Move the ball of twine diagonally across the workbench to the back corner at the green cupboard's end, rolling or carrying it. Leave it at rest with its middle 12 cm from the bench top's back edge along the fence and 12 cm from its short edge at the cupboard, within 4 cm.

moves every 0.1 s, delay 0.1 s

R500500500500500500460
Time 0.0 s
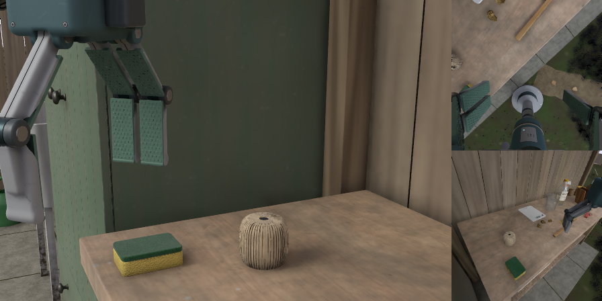C514 R469538369500600500465500406164e338384411

R503502506500500500460
R509504516500500500460
R516507528
R522510539
R526512545501500500460
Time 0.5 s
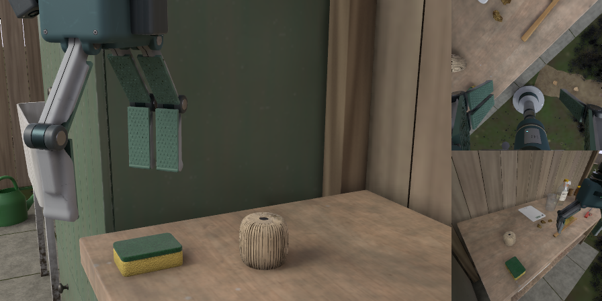C514 R476541381500600499465499406132e344385411

R528512546
R528512546
R527512547
R527512547
R527513547
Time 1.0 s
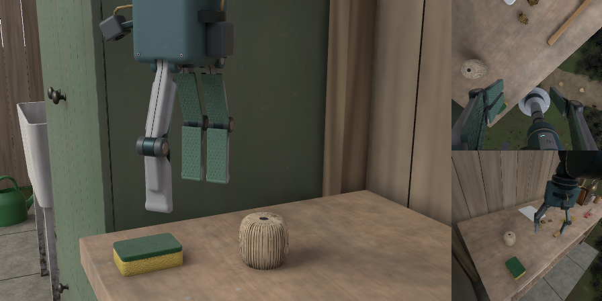C514 R490548406499600498465498406112e359388414

R528513546
R528513546
R527514546
R527517546
R526519543
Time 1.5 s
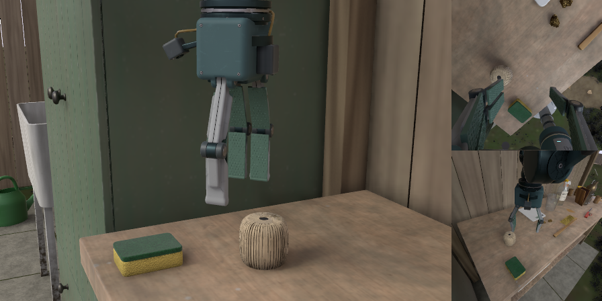C514 R505556432499600498465498406112e376393420

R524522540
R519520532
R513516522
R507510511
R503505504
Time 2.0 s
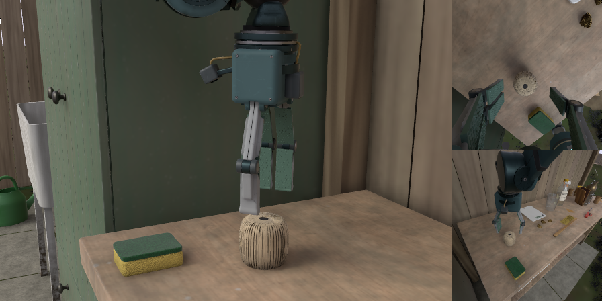C514 R514565447499600499465498406112e389398426

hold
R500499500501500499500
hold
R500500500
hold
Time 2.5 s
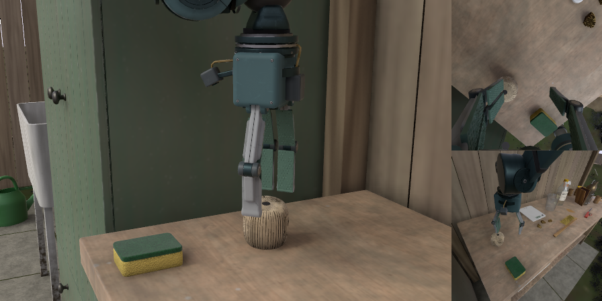C514 R514565447500600500465500406112e389398426

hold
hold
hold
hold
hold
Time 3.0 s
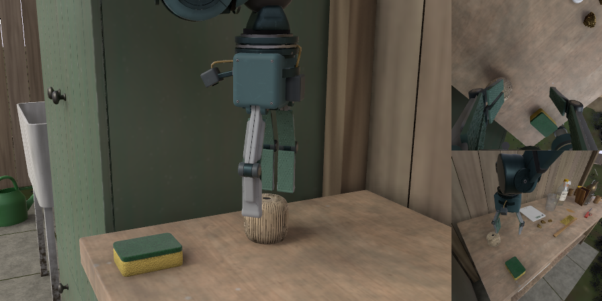C514 R514565447500600500465500406112e389398426

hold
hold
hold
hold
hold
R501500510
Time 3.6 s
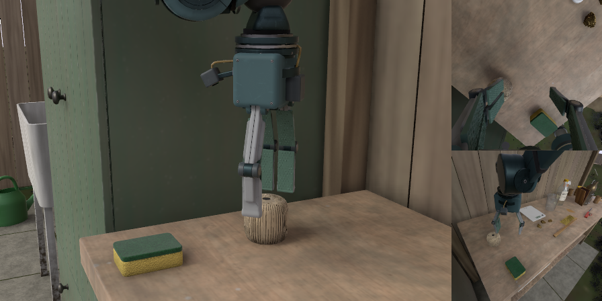C514 R514565447500600500465500406112e389398426

R502500522
R503500536
R504502543
R505513542
R504526532
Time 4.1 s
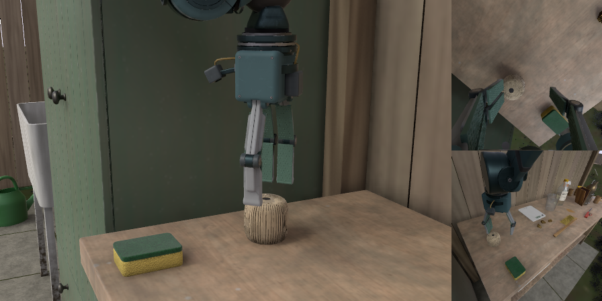C514 R515566461500600499465499406112e391400431

R502533517
R501534505
R500526499
R500517499
R500508499
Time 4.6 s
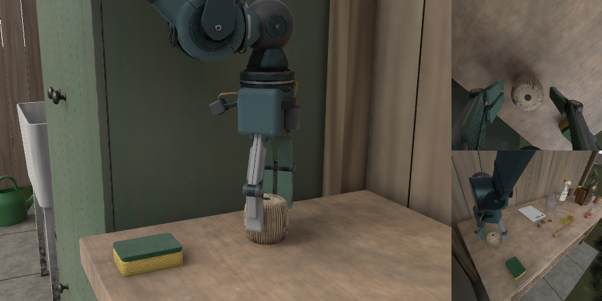C514 R516582470500600499465500406113e402406437

hold
hold
hold
R500500500500500500460
R500500500500500500460
R500500500500500500460
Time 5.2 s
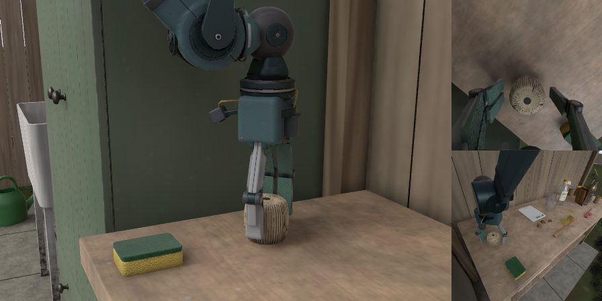C514 R516584470500600500465500406112e403407438

hold
R500500500500500500469
hold
R500499500
R500492500
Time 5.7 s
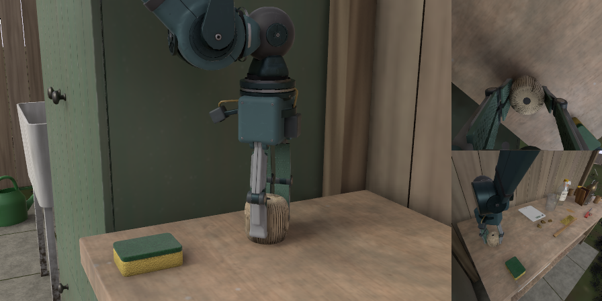C514 R516584470500600500465500406072e403407437

R501485501
R506480504
R513478507
R514484508
R512493506
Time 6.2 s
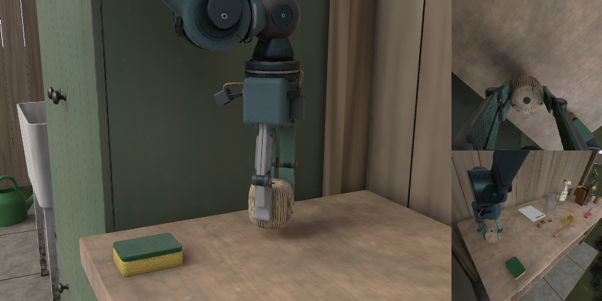C514 R520574472500600500465500406071e400405437

R507499504
hold
hold
hold
R508499504500500500494
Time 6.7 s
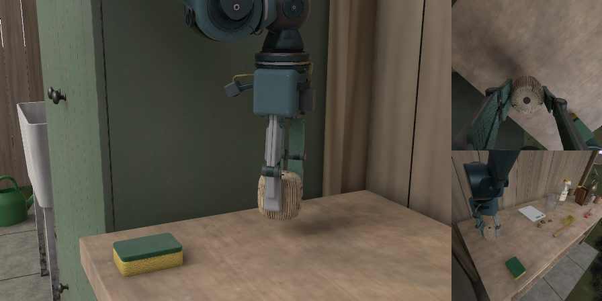C514 R522574474500600500465500406071e401406438

R517499509
R528500516
R535499520
R541500523
R541499524
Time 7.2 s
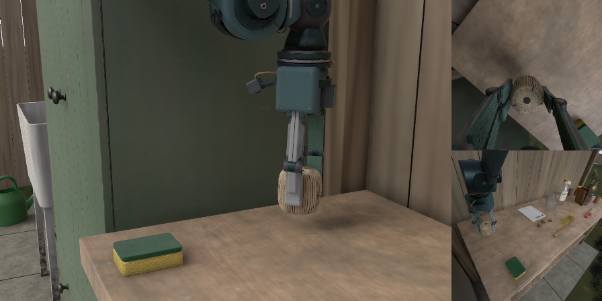C514 R536573481498600499465499406071e412414443

R541500524
R540502522
R537509520
R532515518
R521519512
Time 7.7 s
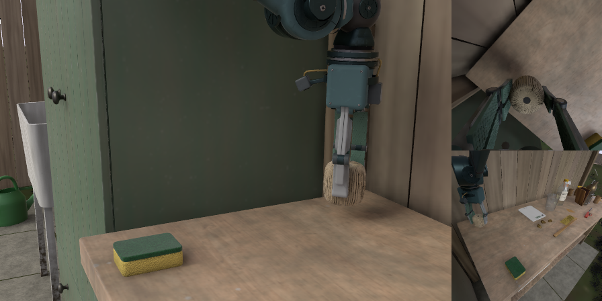C514 R557576493498600499465498406071e427428450

R510519506
R504515502
R501510501
R500505500
hold
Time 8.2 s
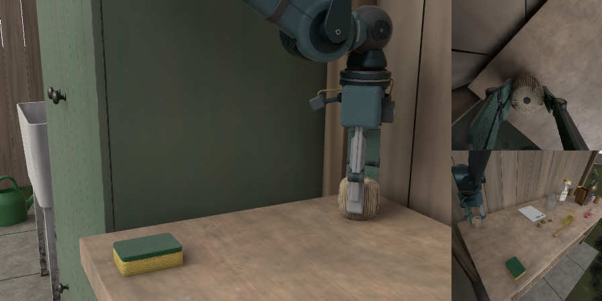C514 R562583496500600500465500406071e430432451

hold
R500500500
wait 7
R500500500500500500540
R500500500500500500540
R500500500500500500540
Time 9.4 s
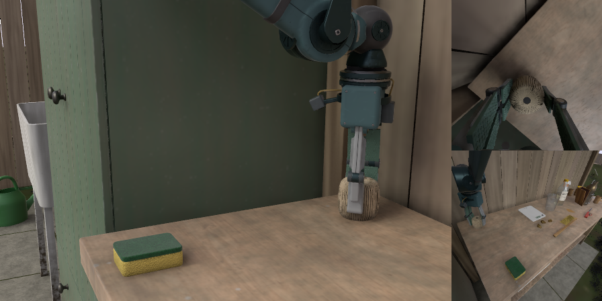C514 R562583496500600500465500406071e430432451

R500500500500500500540
R500500500500500500540
hold
hold
hold
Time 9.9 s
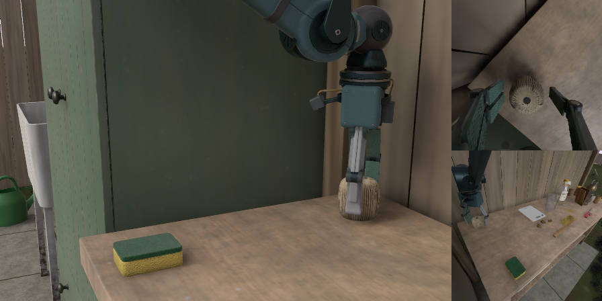C514 R562583496500600500465500406111e430432451

R500498500
R500491500
R500482500
R500468500
R498458500
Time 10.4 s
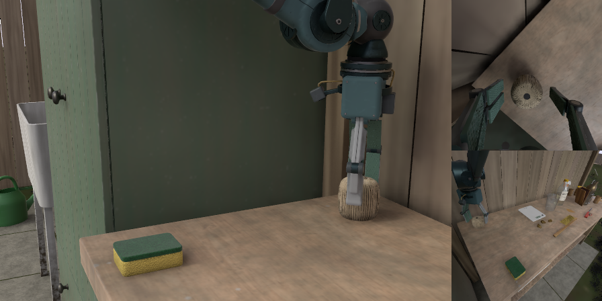C514 R562575496500600500465500406113e427429450

R490455497
R481459494
R471468491
R466480490
R471489491
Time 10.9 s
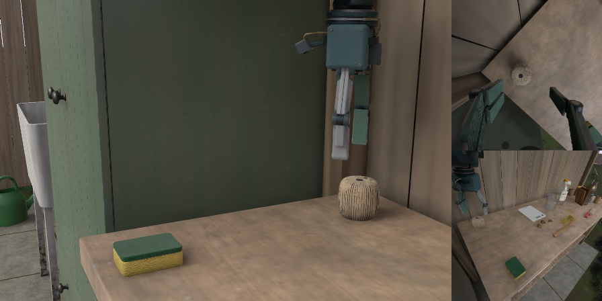C514 R550556492500600500465500406113e412415445

R480493494
R491498497
hold
hold
hold
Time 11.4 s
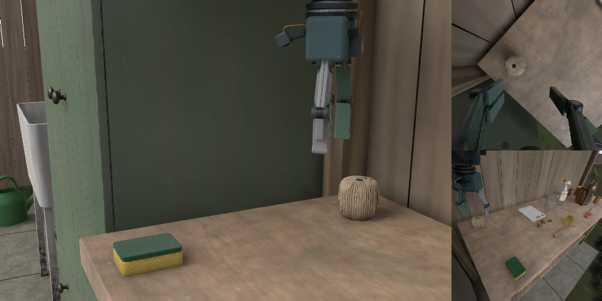C514 R545554491500600500465500406113e408412444

hold
hold
hold
hold
hold
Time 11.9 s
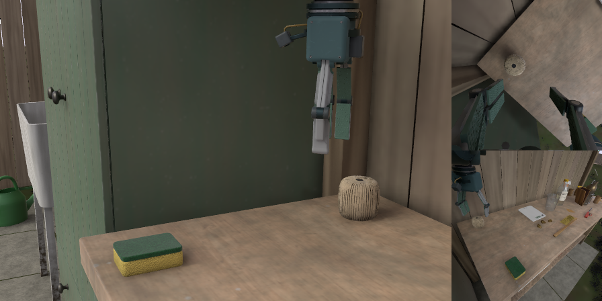C514 R545554491500600500465500406113e408412444

hold
hold
hold
hold
hold
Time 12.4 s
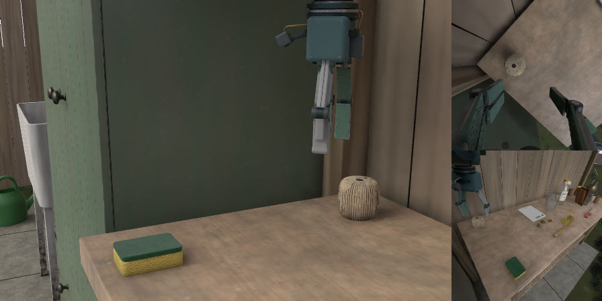C514 R545554491500600500465500406113e408412444

done
